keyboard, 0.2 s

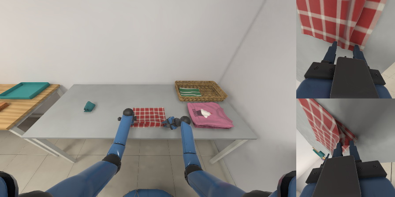R 146 765 506, -55 75 38, 43 64 -64, 24. L -144 769 538, -1 94 34, 0 34 -94, 50. Base. Head 0 42. Camera 1600, 0 67 74, 100 0 0

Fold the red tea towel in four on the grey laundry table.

R> r1 s1 L> d1 s1
